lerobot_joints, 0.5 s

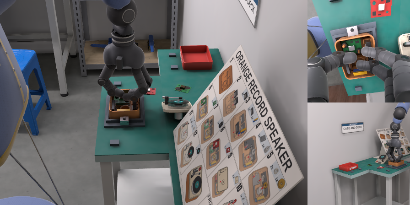R joints 137 9 -124 135 -42 18 -136, 475 34 844, 0 1 -100, 97 -24 0, 3, tips 0 -16 159, 15 14 161, -15 5 157. Torso joints 483. Camera 510 -900 1505, 4 81 -59, 100 -5 0
{"j1.pos": 137.5, "j2.pos": 9.5, "j3.pos": -123.5, "j4.pos": 135.0, "j5.pos": -41.6, "j6.pos": 18.4, "j7.pos": -136.4, "grip.pos": 2, "thumb_x.pos": 0.0, "thumb_y.pos": -15.6, "thumb_z.pos": 159.4, "index_x.pos": 15.2, "index_y.pos": 14.4, "index_z.pos": 161.3, "middle_x.pos": -15.2, "middle_y.pos": 5.5, "middle_z.pos": 157.1, "t1.pos": 482.8}

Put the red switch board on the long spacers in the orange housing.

{"j1.pos": 137.5, "j2.pos": 9.5, "j3.pos": -123.5, "j4.pos": 135.0, "j5.pos": -41.6, "j6.pos": 18.4, "j7.pos": -136.4, "grip.pos": 14, "thumb_x.pos": 0.0, "thumb_y.pos": -23.3, "thumb_z.pos": 158.3, "index_x.pos": 15.2, "index_y.pos": 20.9, "index_z.pos": 160.3, "middle_x.pos": -15.2, "middle_y.pos": 20.4, "middle_z.pos": 160.1, "t1.pos": 482.8}
